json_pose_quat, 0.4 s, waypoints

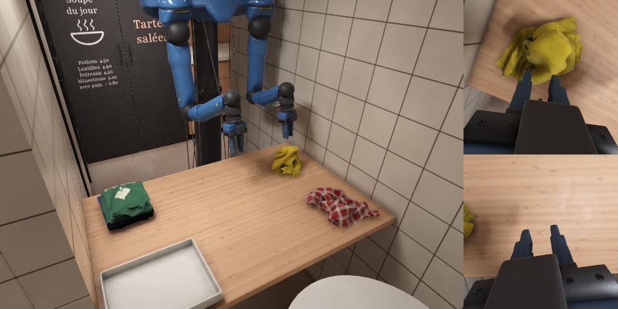R 454 -108 186, 25 0 -97, 17 -98 5, 31. L 402 209 163, 18 4 -98, 34 -94 3, 29. Base. Camera 1410 -648 829, -75 40 -52, 47 88 1
{"right": {"position": [0.454, -0.108, 0.186], "rotation": [0.013, 0.988, 0.087, 0.126], "gripper": 0.031}, "left": {"position": [0.402, 0.209, 0.163], "rotation": [0.002, -0.981, -0.171, -0.095], "gripper": 0.029}, "base": [0.000, 0.000, 0.000]}

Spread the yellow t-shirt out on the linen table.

{"right": {"position": [0.487, 0.045, 0.145], "rotation": [-0.016, 0.975, 0.195, 0.109]}, "left": {"position": [0.354, 0.274, 0.144], "rotation": [0.040, -0.946, -0.306, -0.100]}}
